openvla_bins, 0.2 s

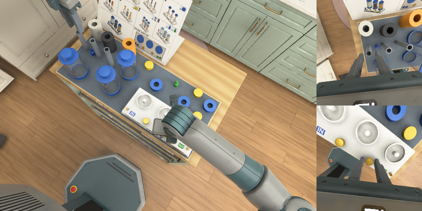R 39 120 723, -5 30 95, 99 14 1, 36. L -336 -322 740, -5 31 95, 83 54 -13, 40. Base. Camera 785, 5 -30 -95

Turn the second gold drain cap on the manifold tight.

128 128 128 132 103 50 72 128 128 128 128 128 128 80 128 128 128
